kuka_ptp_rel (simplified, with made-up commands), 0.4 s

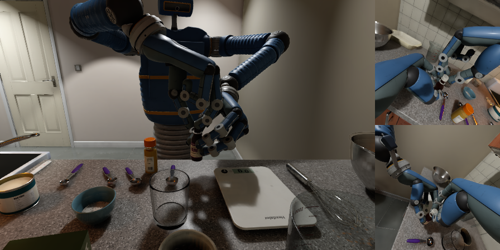R joints 95 19 80 53 -53 -51 -45, 877 -40 1081, 4 10 -99, 40 91 11, 9, tips 27 54 198, 42 95 201, 11 81 197, -18 69 90. L joints 90 26 63 91 8 37 -11, 867 -29 1012, 34 -76 -55, -91 -41 0, 26, tips 27 -46 198, 42 -98 200, 10 -98 199, -18 -68 91. Torso joints 354. Camera 1339 -153 1214, -94 17 -30, 18 98 1

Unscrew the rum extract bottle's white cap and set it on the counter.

R: PTP_REL {A1 -0.02, A2 0.00, A3 0.01, A4 -0.05, A5 0.01, A6 -0.01, A7 -0.04}
R: GRIP(0.0)
L: GRIP(11.2)
